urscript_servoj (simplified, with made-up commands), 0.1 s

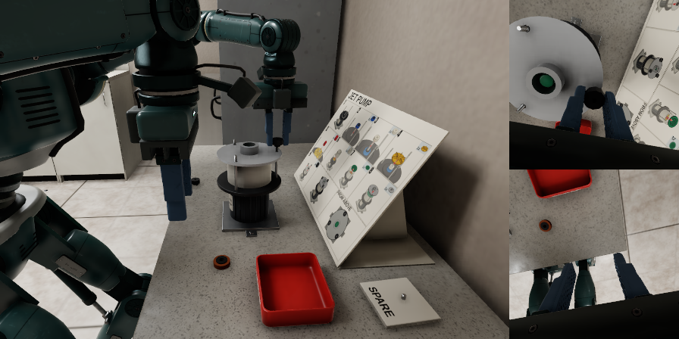R joints 114 62 -98 116 -74 96 -128, 392 -266 217, 0 1 -100, 1 -100 -1, 50. L joints 110 7 -111 61 116 -84 142, 554 34 193, 1 0 -100, 100 5 1, 24. Torso joints 327. Base. Camera 462 -614 404, 6 92 -40, 100 -6 0
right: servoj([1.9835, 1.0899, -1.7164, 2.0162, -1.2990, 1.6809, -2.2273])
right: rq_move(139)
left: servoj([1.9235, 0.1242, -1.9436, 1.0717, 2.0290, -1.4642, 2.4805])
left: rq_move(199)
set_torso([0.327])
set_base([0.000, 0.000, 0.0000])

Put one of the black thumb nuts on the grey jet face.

left: servoj([1.9226, 0.1243, -1.9562, 1.0769, 2.0353, -1.4503, 2.3144])
left: rq_move(255)
